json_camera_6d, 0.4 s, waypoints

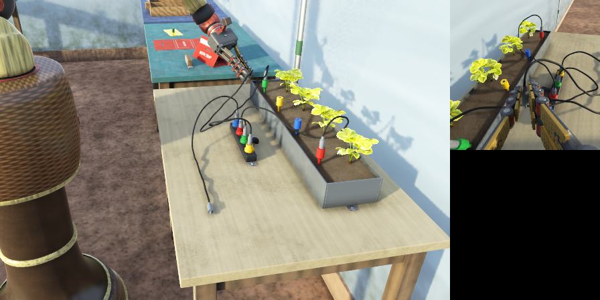R 74 -266 1402, 55 81 -23, -77 38 -51, 12. Base. Camera 670, 2 -87 -50
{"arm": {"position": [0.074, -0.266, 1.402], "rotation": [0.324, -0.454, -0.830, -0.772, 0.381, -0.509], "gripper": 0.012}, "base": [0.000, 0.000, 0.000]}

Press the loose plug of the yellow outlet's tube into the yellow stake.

{"arm": {"position": [0.130, -0.259, 1.392], "rotation": [0.204, -0.747, -0.632, -0.474, 0.490, -0.732], "gripper": 0.000}, "base": [0.000, 0.000, 0.000]}
